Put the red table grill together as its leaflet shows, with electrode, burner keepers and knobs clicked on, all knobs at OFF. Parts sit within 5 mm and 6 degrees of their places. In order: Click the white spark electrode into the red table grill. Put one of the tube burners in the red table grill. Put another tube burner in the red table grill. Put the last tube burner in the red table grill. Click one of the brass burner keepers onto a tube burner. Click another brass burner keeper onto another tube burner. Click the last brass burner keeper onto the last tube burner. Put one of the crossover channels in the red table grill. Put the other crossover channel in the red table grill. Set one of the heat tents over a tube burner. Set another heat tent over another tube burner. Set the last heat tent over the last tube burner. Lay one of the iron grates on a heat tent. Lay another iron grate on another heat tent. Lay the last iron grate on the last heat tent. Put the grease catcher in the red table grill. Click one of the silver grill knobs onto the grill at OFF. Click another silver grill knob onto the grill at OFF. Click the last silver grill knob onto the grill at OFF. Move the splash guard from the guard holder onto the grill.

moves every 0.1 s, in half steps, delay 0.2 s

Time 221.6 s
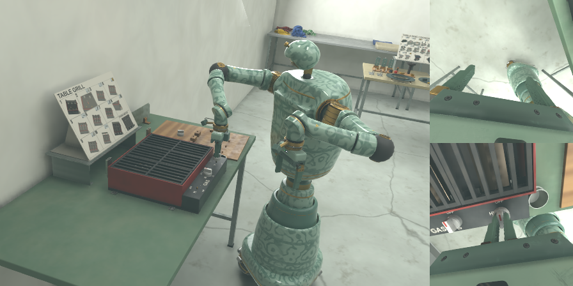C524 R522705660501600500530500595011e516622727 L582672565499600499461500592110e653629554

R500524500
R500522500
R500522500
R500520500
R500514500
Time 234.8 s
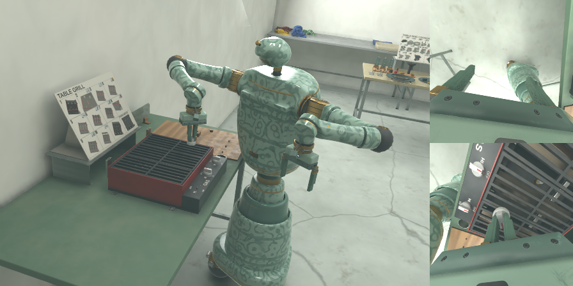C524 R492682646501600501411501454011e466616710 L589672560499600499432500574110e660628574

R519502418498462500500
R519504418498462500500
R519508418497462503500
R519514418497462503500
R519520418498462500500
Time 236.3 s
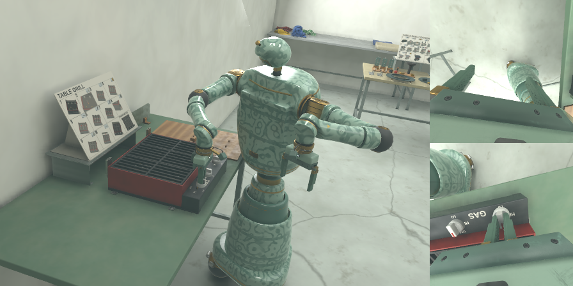C524 R505703597500600500471500404011e495640668 L589672560499600499432500574110e660628574

R493500504
R485500507500502502500
R483500508
R485500507502502502500
R493508504
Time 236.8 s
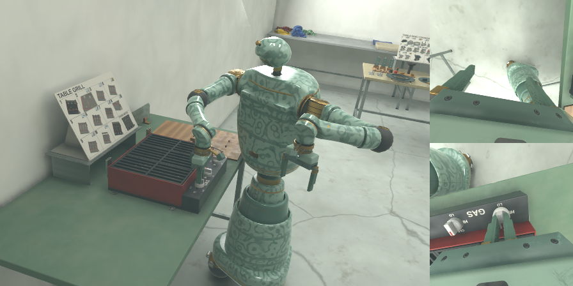C524 R502703598500600500470500405011e493640669 L589672560499600499432500574110e660628574

R498518502
R500524502
R500524502
R500524502
R500520502
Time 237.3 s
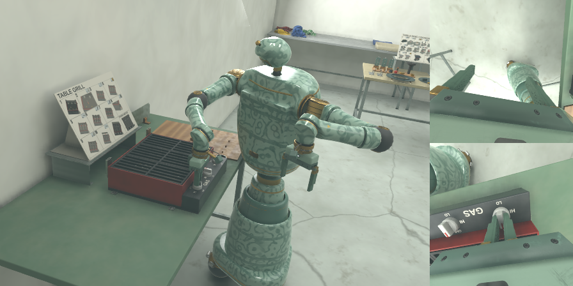C524 R501707598499600501469501405011e494642669 L589672560499600499432500574110e660628574

R498522502
R498518502
R500512502
R500504502
R500498502
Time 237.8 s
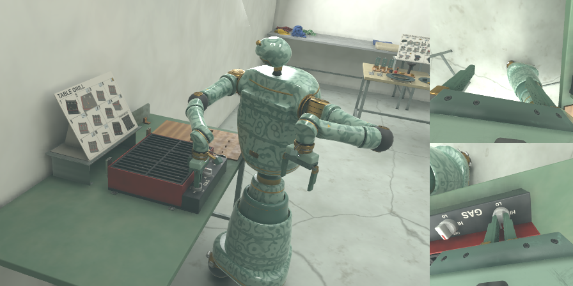C524 R501708598500600501469501405011e494643669 L590672560499600499432500574110e660628574

R500492502
hold
hold
R500490502500500502517
hold
hold
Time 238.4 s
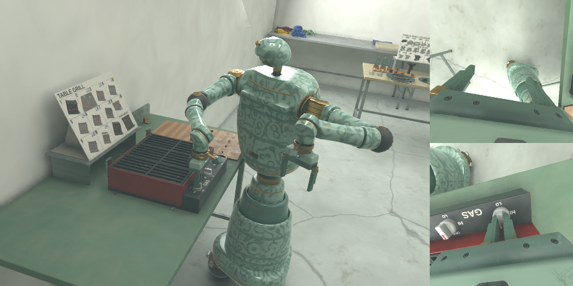C524 R501707598499600501469501405019e494643669 L589672560499600499432500574110e660628574

R500500502
R500498502
R500484502e496484501
R499464504
R490450522500504500500
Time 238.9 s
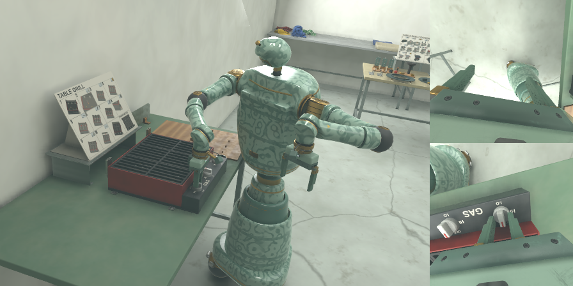C524 R501705598499600501469501405028e494641669 L589672560499600499432500574110e660628574

R479446545500510500500
R466452573500516500500
R460460590500520498500
R456468599502522498500
R454474602502524500500
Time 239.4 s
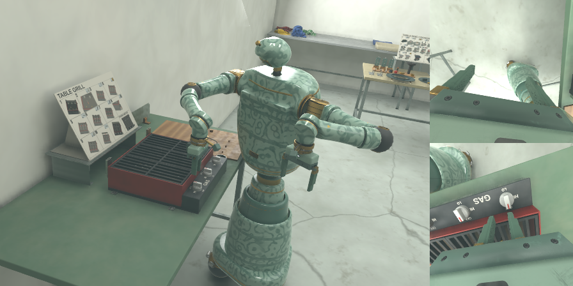C524 R495693612499600500460499408028e479632682 L589672560499600499432500574110e660628574

R455480604502524500500
R455482604502524498503
R453484604502524498500
R453486604502524500500
R455488604502524500500
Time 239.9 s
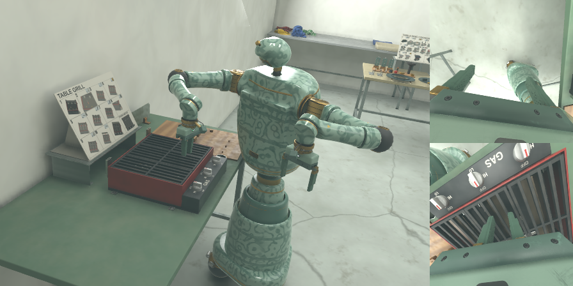C524 R484687638499600500441499419031e465626708 L589672560499600499432500574110e660628574

R455488604502524500500
R453490606502524500500
R453490606502524500500
R453492606502524500500
R453492604502524500500
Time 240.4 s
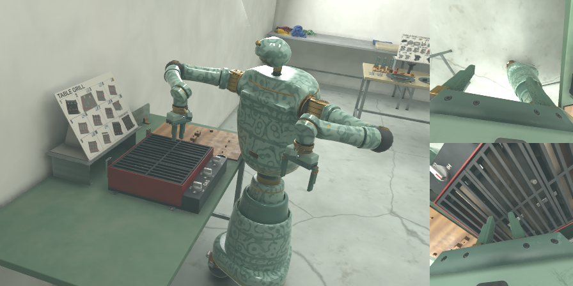C524 R473685663499600500427499432031e462624737 L589672560499600499432500574110e660628574

R453494606502524500500
R453496606502524500500
R453496606502524500500
R453496606502524500500
R455498604502524500500
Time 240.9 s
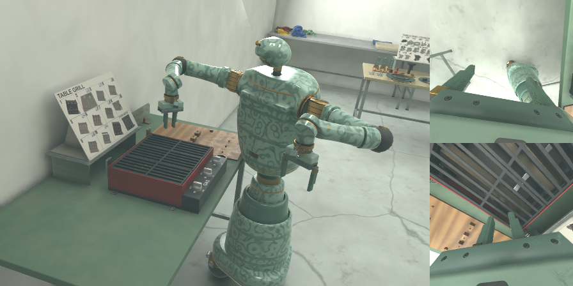C524 R460683693499600500413499451031e469627764 L589672560499600499432500574110e660628574

R453498606500524500500
R453498606500524500500
R453500606502524500500
R453502606502524500500
R453502606502524500500
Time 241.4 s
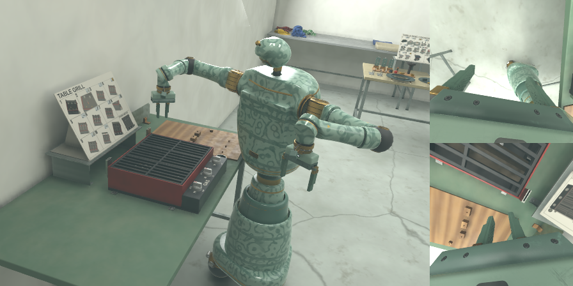C524 R449682717500600499405500469031e481631783 L589672560499600499432500574110e660628574

R455502604500524500500
R455502604500524500500e533516530 Le500498500
R455504604502524502500e529514522
R453506604502522502500e524510517
R453506604500522500500e516508509
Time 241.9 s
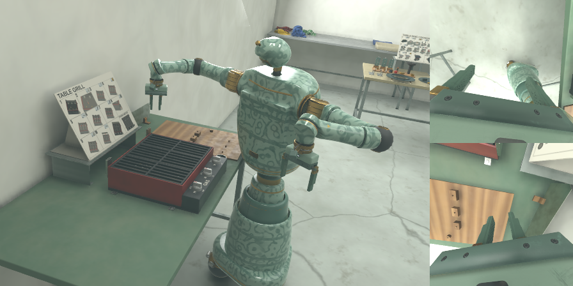C524 R436683747500600500400500493031e491635793 L589672560499600499432500574110e660628574

R455508604500524500500
R454510602502524502500
R454514602502524502500
R454516602500524502500
R454520602502524502500
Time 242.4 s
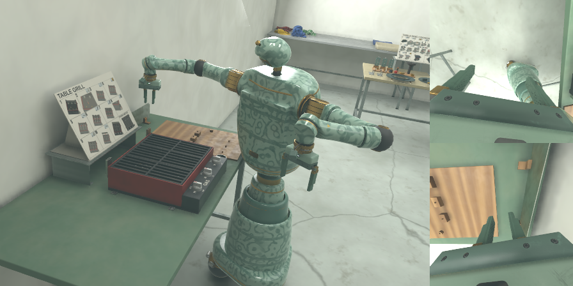C524 R424686774501600499401501514031e493635794 L589672560499600499432500574110e660628574

R457528595502522502500
R461536584502518502500
R472536559502512502500
R484530532502508502500
R492516512
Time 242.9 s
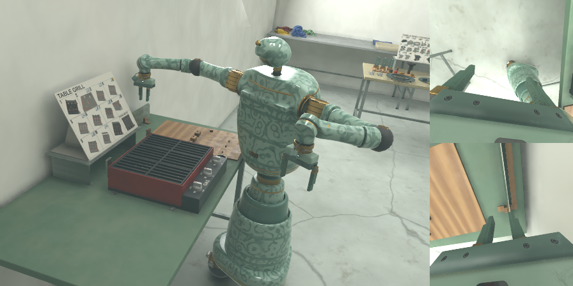C524 R415693797501600499405501531031e485633788 L589672560499600499432500574110e660628574

R497504505
hold
R500500500500500502500
hold
hold
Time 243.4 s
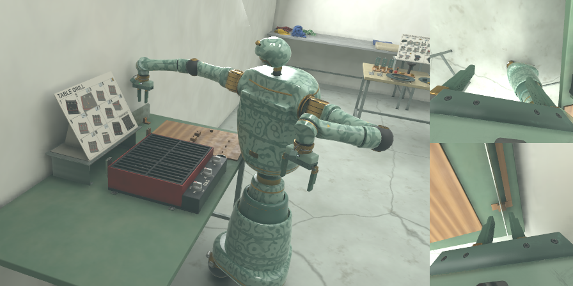C524 R414696798501600500405501533031e484633787 L589672560499600499432500574110e660628574

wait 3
R502500498
hold
hold
R500500500
hold
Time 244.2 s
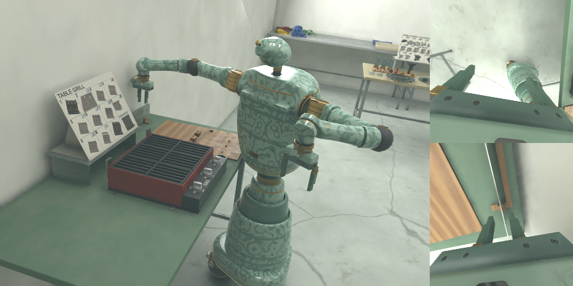C524 R414696798500600500405500533031e485633787 L589672560499600499432500574110e660628574

R496502491
R490504473
R483508450
R474512428
R469514412500500498500
R469516411
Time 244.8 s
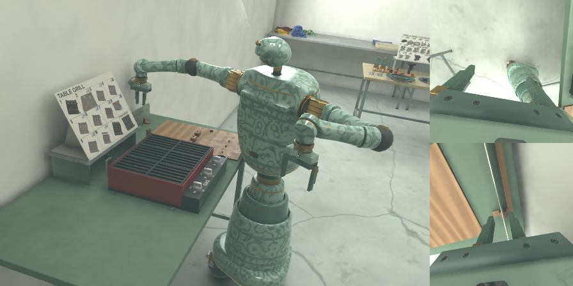C524 R409698786500600500405500533031e481633784 L589672560499600499432500574110e660628574

R475522430
R486534464e480500472
R496544489e488502480
R500546498
R500542500
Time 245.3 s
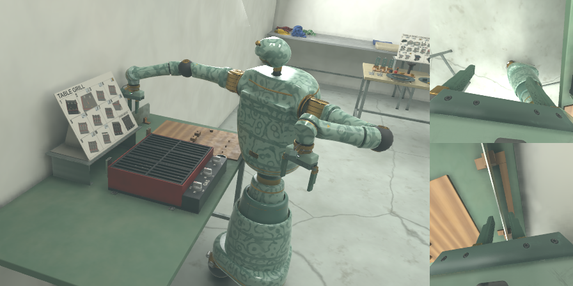C524 R405707774501600500406501533031e474633774 L589672560499600499433500574110e660628574

R500536500
R500524500
hold
R500500500
hold
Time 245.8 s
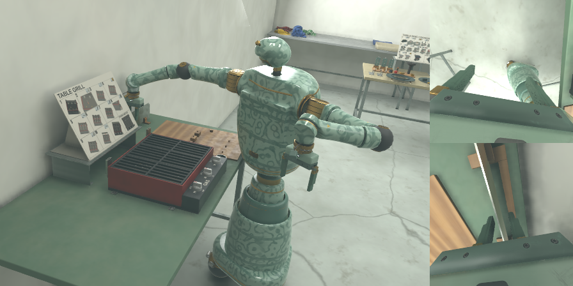C524 R405714774501600500406501533031e473636771 L589672560499600499432500574110e660628574

R502500500500500500469
hold
hold
hold
hold
hold
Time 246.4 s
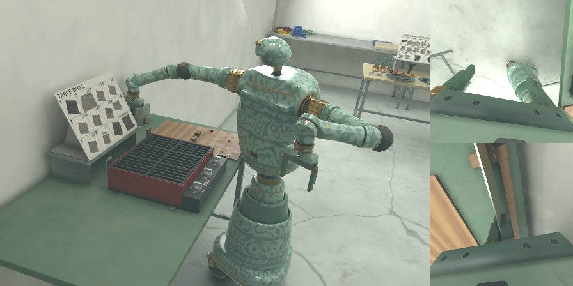C524 R405714774501600500406501533002e473636772 L589672560499600499432500574110e660628574

hold
hold
R500498502
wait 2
R500480502
R500462502
R500448500
R502438500
R506426499
R515414501
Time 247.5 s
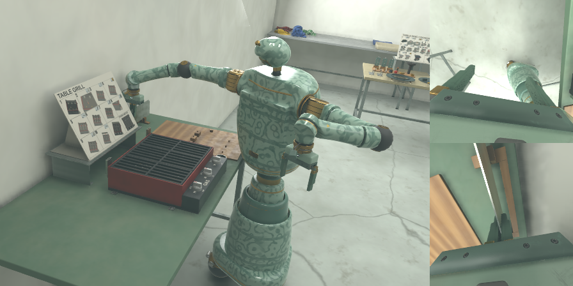C524 R405705775502600501406501533003e474633775 L589672560499600499433500574110e660628574

R530406508
R548402512
R566410513
R580420510
R590432499
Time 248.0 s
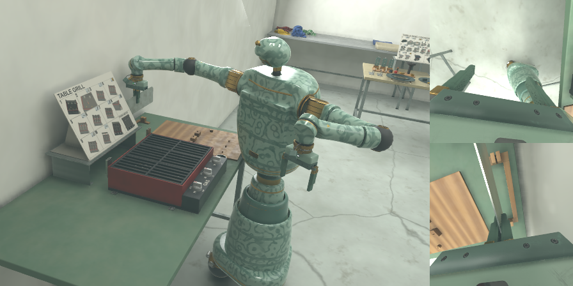C524 R414682776500600501406500533002e485633787 L589672560499600499432500574110e660628574

R593440486e554524542
R588448463
R579454440498498498500
R563462419e512472510 Le500500498
R547466404
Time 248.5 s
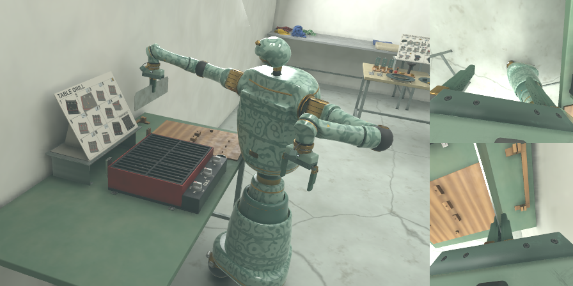C524 R436668770500600500406500533002e498637798 L589672560499600499432500574110e660628574

R530472391
R517476388498496498500
R507480386
R499482388
R494484387
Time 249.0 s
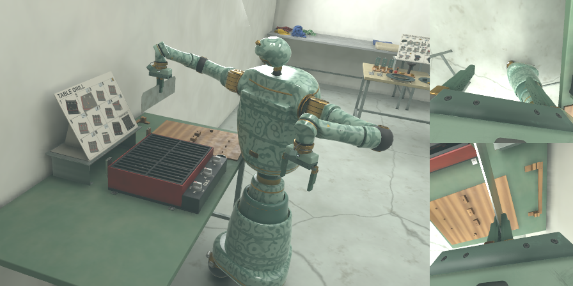C524 R443662743500600500405500532002e490630792 L589672560499600499432500574110e660628574

R488488386
R484492387500498500500
R481494390
R479496390e448486411
R479500390e456486409
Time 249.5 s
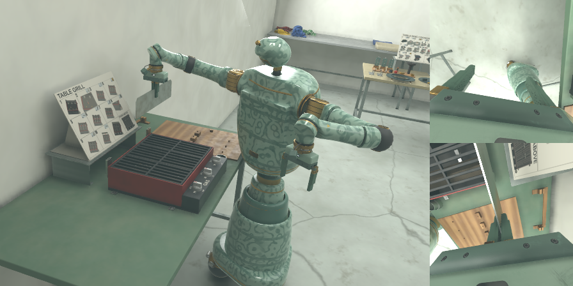C524 R439660714501600501405500532002e473628772 L589672560499600499432500574110e660628574

R475502391e461492404
R473508393e466498399
R471512394498498500500e474502399
R471516394e482504395
R472522396
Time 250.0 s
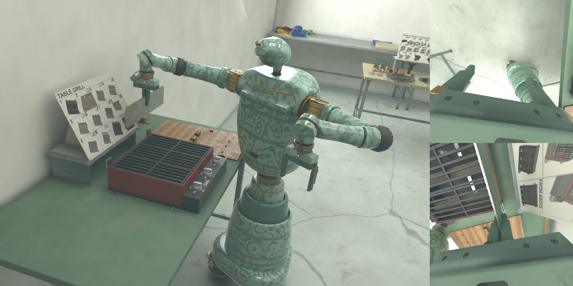C524 R431662686501600500405501531002e463627747 L589672560499600499432500574110e660628574

R471528400500498502500
R473538410
R477546421
R485544450
R493534475
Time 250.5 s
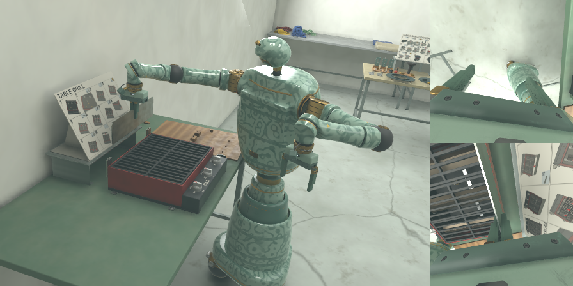C524 R423672661501600500405501530002e462631719 L589673560499600499432500574110e660628574

R499516494
R502502500
hold
hold
R503500503502500500500
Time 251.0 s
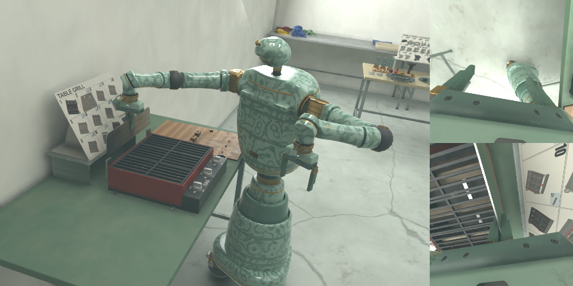C524 R422677657500600500405500530002e463633715 L589672560499600499432500574110e660628574

R505502505
R507504505504500499500
R505502503
R504502501502500498500
R502502502
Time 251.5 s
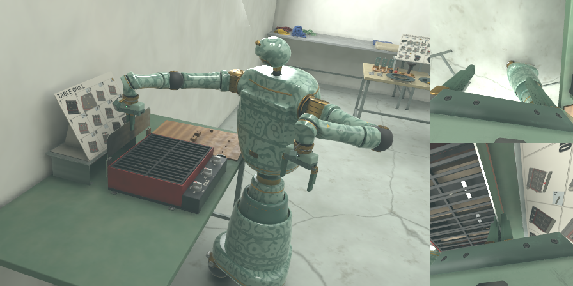C524 R423679658501600502405500530002e463634715 L589672560499600499432500574110e660628574

R498500502
R497500503
R498504498
R499506494502500502500
R499504494
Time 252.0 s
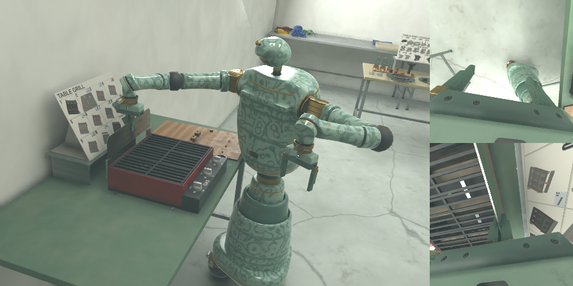C524 R422681658502600503405501530002e463635714 L589672560499600499432500574110e660628574

R499502496
R503500497498502500500
R506500499
R504502501496500501500
R503506503496500501500
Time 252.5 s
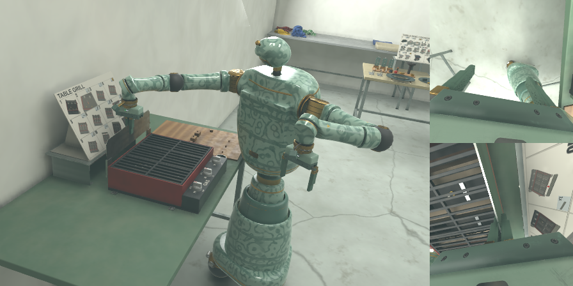C524 R422683657501600502405500531002e464635713 L589672560499600499432500574110e660628574

R501508504
R501508504498500500500
R501510504
R503510503
R502508502
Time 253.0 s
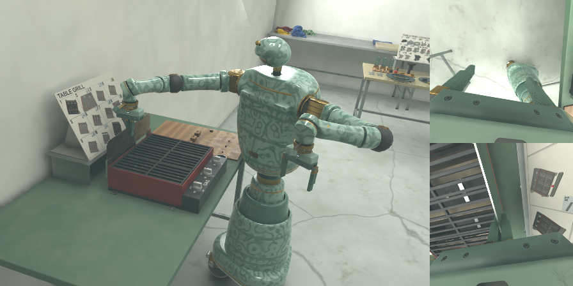C524 R422686658501600500405501530002e463638716 L589672560499600499432500574110e660628574

R502506502
R502502500
hold
R500498502
hold
R500502502502500500522
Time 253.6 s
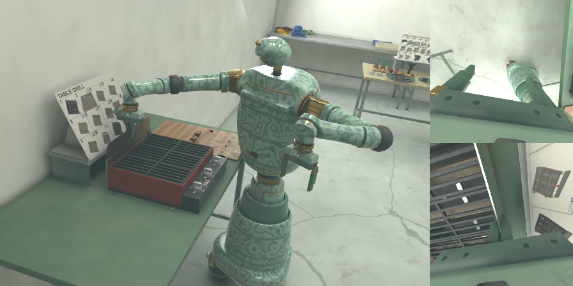C524 R422688658501600500405501530003e463639716 L589672560499600499432500574110e660628574

hold
hold
hold
R502496502
R502482502
R500466502
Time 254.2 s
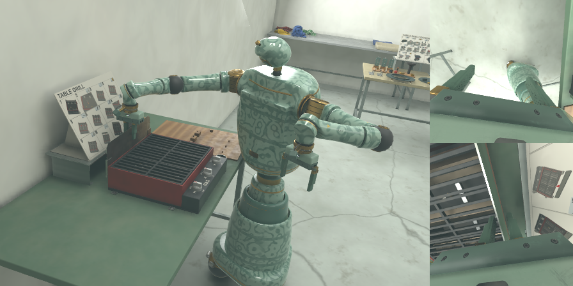C524 R422689658501600500405501530025e463639716 L589672560499600499432500574110e660628574

R500454500
R500450500
R502450500
R503452505
R513456522500504500500
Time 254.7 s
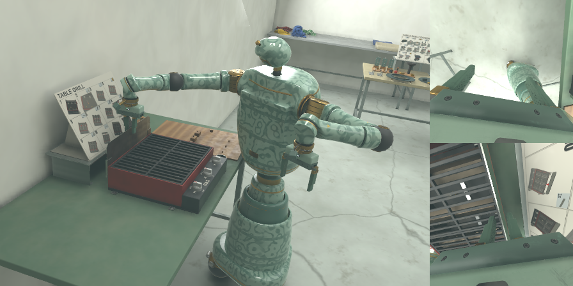C524 R422679658501600500405500530025e463633715 L589672560499600499432500574110e660628574

R528460543500510500535
R543464567500514500500
R552470583500516500500
R558478590500518498500
R560482590500520498500
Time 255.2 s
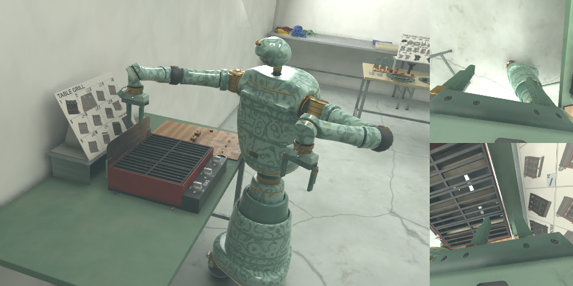C524 R429668668500600500407500537059e462629733 L589672560499600499432500574110e660628574

R557486586502520498500
R554492581502518498500
R540502561502512498500
R524508538500508498500
R512508518
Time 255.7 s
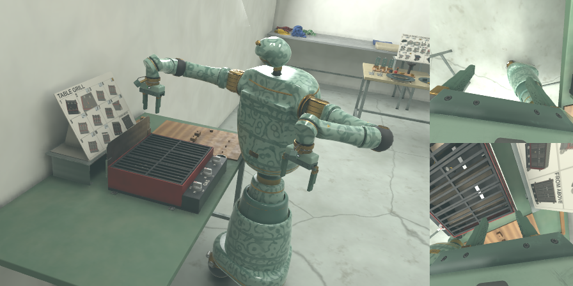C524 R444665689499600500415499552060e466627757 L589672560499600499432500574110e660628574

hold
R502498502502500498500
hold
hold
hold
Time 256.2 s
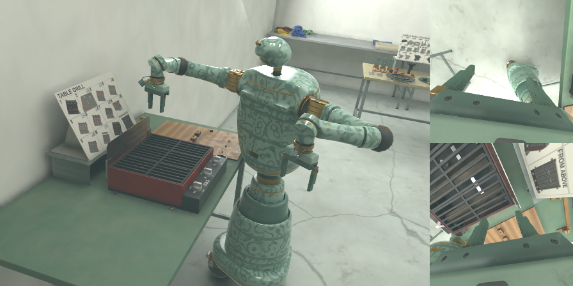C524 R446666693500600500416500554060e467627759 L589672560499600499432500574110e660628574

hold
hold
R500500500
hold
hold
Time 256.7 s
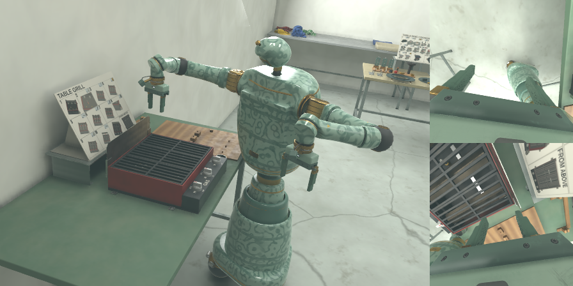C524 R446666693500600500416500554060e467627759 L589672560499600499432500574110e660628574

hold
hold
hold
hold
hold
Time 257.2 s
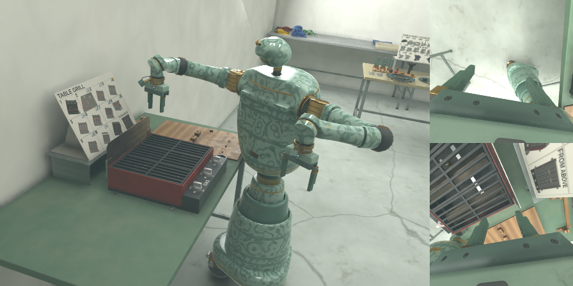C524 R446666693500600500416500554060e467627759 L589672560499600499432500574110e660628574

done
